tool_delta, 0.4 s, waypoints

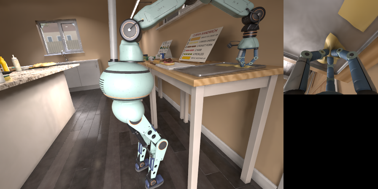R 598 132 765, 0 100 0, 98 0 21, 6, tips 0 -13 143, 8 4 142, -10 4 142. Base. Camera 1028, -3 32 95, 100 9 0

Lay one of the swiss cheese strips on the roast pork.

R501501489499500501494t500508497i491495495m510495495 B500499500
